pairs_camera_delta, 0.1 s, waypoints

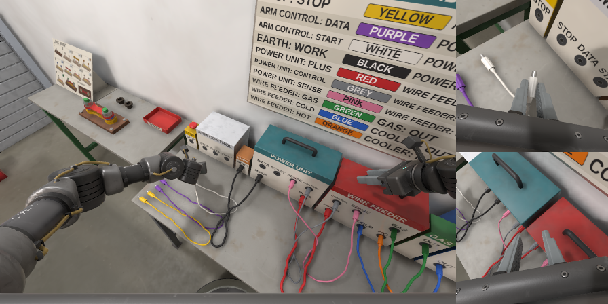R 412 73 587, -28 11 95, 88 -37 30, 34. L -149 69 885, -9 1 100, 99 -11 9, 15. Base. Head 0 51. Camera 820, 0 -62 -78

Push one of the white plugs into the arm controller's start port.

R: position x=+0 y=+1 z=-1 rotation rx=+0.2 ry=+0.0 rz=-0.2 | L: position x=+26 y=-2 z=+1 rotation rx=+0.0 ry=+6.2 rz=+7.8 grip=-15 | base forward=+0 left=+0 turn_left=+0.0 | head pan=+0.0 tilt=-0.7
